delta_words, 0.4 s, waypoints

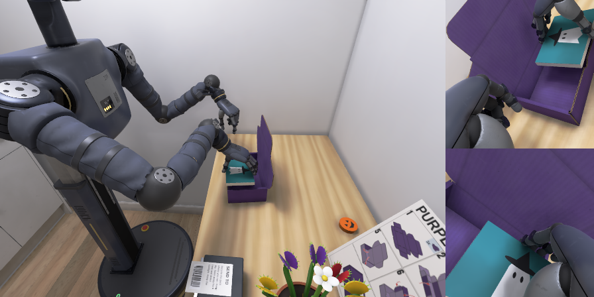R 41 547 635, 0 100 0, 100 0 3, 96, tips 15 -13 123, 21 105 125, 4 104 126, -12 104 122, -28 99 105. L 5 490 854, -1 100 -8, -75 5 66, 34, tips 15 -13 125, 15 -81 125, 7 -43 74, -10 -40 66, -22 -39 59. Base. Camera 660, -2 57 82, 100 4 0

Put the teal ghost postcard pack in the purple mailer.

R right 25 down 2 away 46 tipaway 0 close 9t499520504i500491503m500494500r500498501l500500500 L right 0 tipaway 0t500500500i500500500m500500500r500500500l500500500
